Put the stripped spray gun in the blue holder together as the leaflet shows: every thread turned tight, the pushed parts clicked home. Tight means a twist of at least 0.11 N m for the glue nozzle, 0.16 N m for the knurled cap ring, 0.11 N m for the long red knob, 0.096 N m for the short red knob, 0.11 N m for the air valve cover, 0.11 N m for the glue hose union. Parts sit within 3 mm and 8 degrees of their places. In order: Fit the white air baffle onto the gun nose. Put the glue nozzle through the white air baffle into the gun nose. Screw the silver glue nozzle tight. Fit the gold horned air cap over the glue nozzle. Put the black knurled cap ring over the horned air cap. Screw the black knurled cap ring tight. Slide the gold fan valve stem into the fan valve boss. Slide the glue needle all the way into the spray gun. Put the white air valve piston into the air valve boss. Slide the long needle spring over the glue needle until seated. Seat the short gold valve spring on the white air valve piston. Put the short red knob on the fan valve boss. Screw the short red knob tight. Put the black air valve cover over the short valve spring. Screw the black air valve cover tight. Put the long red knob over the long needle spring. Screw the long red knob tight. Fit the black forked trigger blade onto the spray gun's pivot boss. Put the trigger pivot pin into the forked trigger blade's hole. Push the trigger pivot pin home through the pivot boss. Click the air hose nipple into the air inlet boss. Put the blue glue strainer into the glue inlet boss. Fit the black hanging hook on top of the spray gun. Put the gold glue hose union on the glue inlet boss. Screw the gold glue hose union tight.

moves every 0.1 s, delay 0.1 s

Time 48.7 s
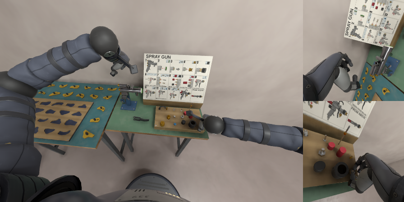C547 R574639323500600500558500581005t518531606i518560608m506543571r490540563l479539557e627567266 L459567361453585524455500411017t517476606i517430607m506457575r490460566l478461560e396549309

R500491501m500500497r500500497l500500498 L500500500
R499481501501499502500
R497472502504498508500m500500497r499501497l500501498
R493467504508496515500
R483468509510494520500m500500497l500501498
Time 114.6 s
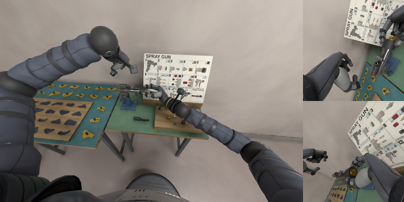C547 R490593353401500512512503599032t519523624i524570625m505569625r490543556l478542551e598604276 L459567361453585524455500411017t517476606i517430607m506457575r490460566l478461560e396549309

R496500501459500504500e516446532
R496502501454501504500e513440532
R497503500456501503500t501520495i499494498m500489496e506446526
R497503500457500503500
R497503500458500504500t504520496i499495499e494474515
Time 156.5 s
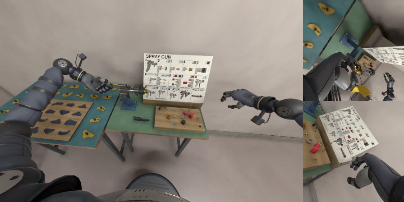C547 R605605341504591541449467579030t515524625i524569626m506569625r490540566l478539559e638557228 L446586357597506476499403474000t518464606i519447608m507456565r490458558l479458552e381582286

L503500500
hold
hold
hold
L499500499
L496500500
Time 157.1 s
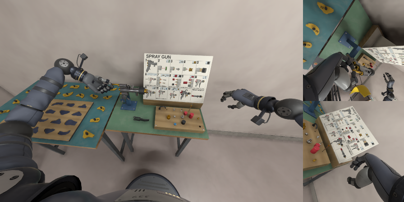C547 R605605341504591541449467579030t515524625i524569626m506569625r490540566l478539559e638557228 L448587357597506476499403474000t518464606i519447608m507456565r490458558l479458552e381582287

L496499499
L499498499
L503499499
L505500499
L504500499
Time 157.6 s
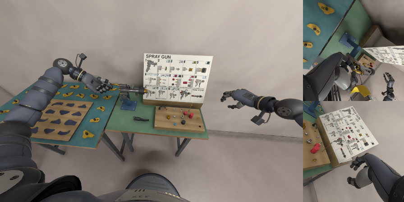C547 R605605341504591541449467579030t515524625i524569626m506569625r490540566l478539559e638557228 L447586357597506476499403474000t518464606i519447608m507456565r490458558l479458552e381582286

hold
hold
hold
L499500500
L496500500
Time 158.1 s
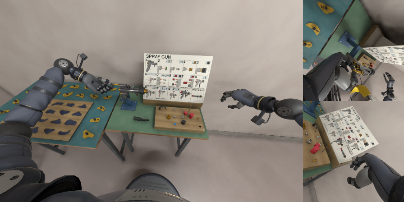C547 R605605341504591541449467579030t515524625i524569626m506569625r490540566l478539559e638557228 L448586357597506476499403474000t518464606i519447608m507456565r490458558l479458552e381582286

hold
L499501500
L502501500
L505500500
hold
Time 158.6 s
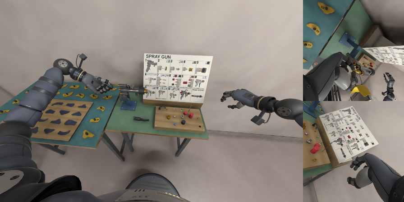C547 R605605341504591541449467579030t515524625i524569626m506569625r490540566l478539559e638557228 L447587357597506476499403474000t518464606i519447608m507456565r490458558l479458552e381582286

L502500499
hold
hold
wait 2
L504500500
L509500499
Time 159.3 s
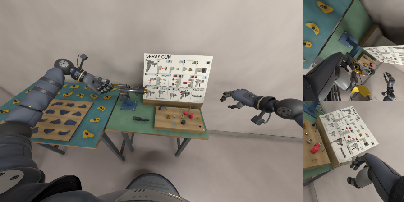C547 R604605341504591541449467579030t515524625i524569626m506569625r490540566l478539559e638557228 L448587356597506476499403474000t518464606i519447608m507456565r490458558l479458552e381582286

L511500499
L511500499
L511499499
L511500499
L508500499
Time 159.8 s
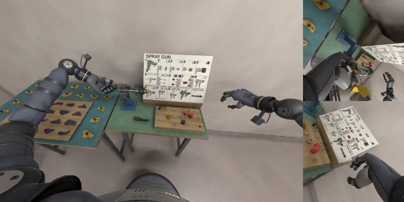C547 R604605341504591541449467579030t515524625i524569626m506569625r490540566l478539559e638557228 L453587356597506476500403474000t518464606i519447608m507456565r490458558l479458552e382583287

L506500500
hold
hold
hold
Lt501497499i500503499
Lt501499500i500501500
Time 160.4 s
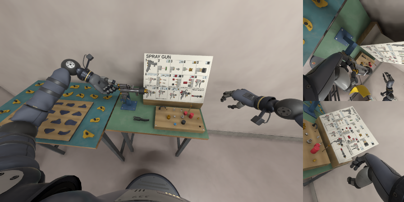C547 R605605341504591541449467579030t515524625i524569626m506569625r490540566l478539559e638557228 L456587356597506476499403474000t517464606i519447608m507456565r490458558l479458552e383584288

Lt500501500i500499500
Lt500502500i500498500
Lt500504501i500496500
Li500496500
Lt501503500
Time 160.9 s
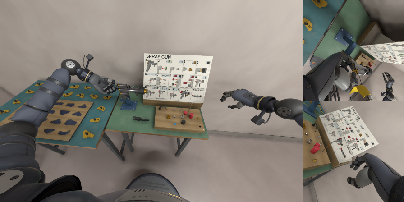C547 R605605341504591541449467579030t515524625i524569626m506569625r490540566l478539559e638557228 L456587356597506476499403474002t517467606i519444607m507456565r490458558l479458552e383584288

Lt501503500
hold
L496500500
L491499500500501500500t500498500
L489499501500502499500i499498500m500501503r500500502l500501502
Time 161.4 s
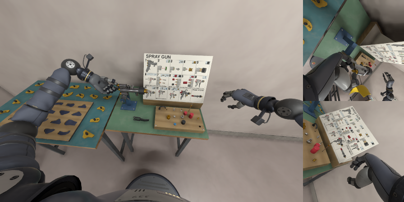C547 R604605341504591541449467579030t515524625i524569626m506569625r490540566l478539559e638557228 L455587356597506476499403474006t518470606i519442607m507456565r490458558l479458552e383584288

L490499502500502499500t500497500m500500506r500500504l500502504
L494500501i499498500m500500506l500500503
L498500500m500500506r500502505l500500503
Lm500500502l500500502
Lt500496500i501504500m500500503r500502504l501502504
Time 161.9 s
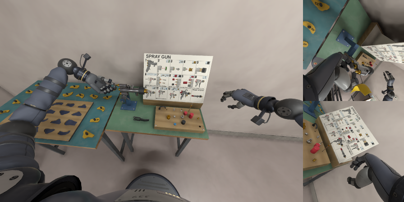C547 R604605341504591541449467579030t515524625i524569626m506569625r490540566l478539559e638557227 L451586356596505474498403474003t518467606i518440608m507456571r490458562l478459556e382583288

Lt500495500r500500502
Li501505500
Li500505500
Li500505500
Lt500499500i500504500
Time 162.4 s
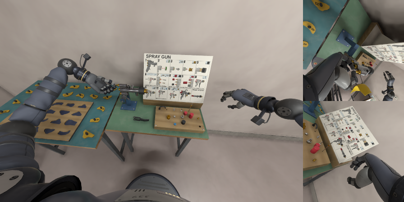C547 R604605341504591541449467579030t515524625i524569626m506569625r490540566l478539559e638557228 L451586356596505474498403475000t518462606i519445608m507456574r490460566l479461560e382583288

Lt499497500
L502500500t500496500
L505500500t500500499
L506500499t501498498i501504498m500500499r500500499l500499499
L505500499m500500497r500500497l500500498
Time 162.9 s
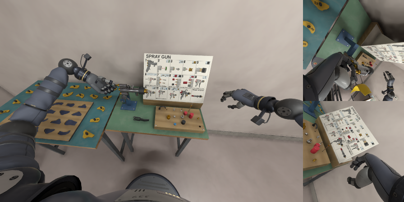C547 R605605341504591541449467579030t515524625i524569626m506569625r490540566l478539559e638557228 L452586356596505474498403475000t517460607i519448608m507456574r490460566l479461560e383583288

L503500499l501500497
Lt500496498i500504498m500500497r500500497l501500497
L500499500m500500497r500500497
Li501504498m500500497r500500497l500500498
L499500500m500500497r500500497l500500498
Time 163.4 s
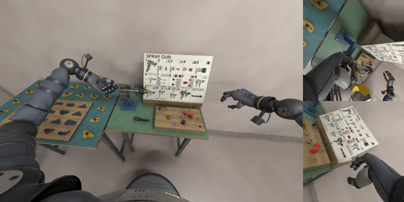C547 R605605341504591541449467579030t515524625i524569626m506569625r490540566l478539559e638557228 L453586356596505474498403475000t518460606i519449608m507456570r490460562l479461556e383583288

Lm500500497l500499498
Lm500500497r500499498
Lm500499498l500499498
Li500503498
Lt501498499i500500499m500500501r500500501l500500501
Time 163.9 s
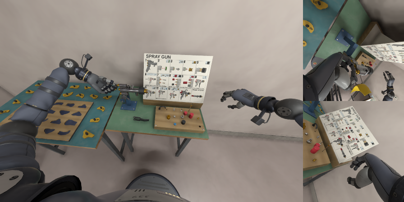C547 R604605341504591541449467579030t515524625i524569626m506569625r490540566l478539559e638557228 L453586356596505474498403475000t517460606i520450608m507455565r490459558l478460553e383583288

Lt500503500i499494500m500501505r500502503
Lt500506501i499491500m500501504r500501506l500501505
Lt500506501i499492500m499501507l500500504
Lt500504500m499500505
Lm500500502r500500502l500500502
Lm500499502r500500502
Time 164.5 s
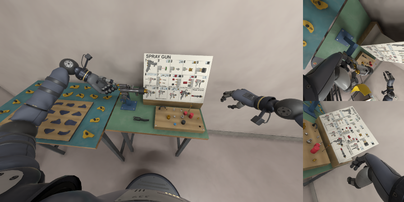C547 R604605341504591541449467579030t515524625i524569626m506569625r490540566l478539559e638557228 L453586356596505474498403475002t518466607i518440607m506457573r490460564l478460558e383583288

L499500500501501500500t500501500i499499500
L492499502506505502500m500500501l501501501
L485498504511509503500
L486497505516513505500t500501500
L492496505520515506500
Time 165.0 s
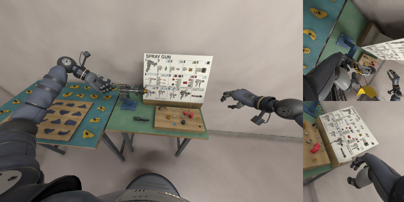C547 R604605341504591541449467579030t515524625i524569626m506569625r490540566l478539559e638557228 L449586357593512466498407464004t518467606i518439608m506457574r490460566l479461560e383582289

L499495506521516506500
L504494506521516506500
L510493506521516507500
L514493506521515507500
L518493506521515507500
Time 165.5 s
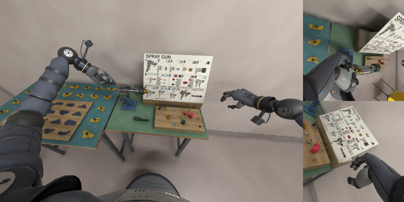C547 R605605341504591541449467580030t515524625i524569626m506569625r490540566l478539559e638557228 L451584360575542449491430429005t517468606i518439608m506457574r490460566l479461560e388579297

L523493506521516507500
L527493505521516506500
L531494504521515506500
L534494503522515506500
L536494503522515506500
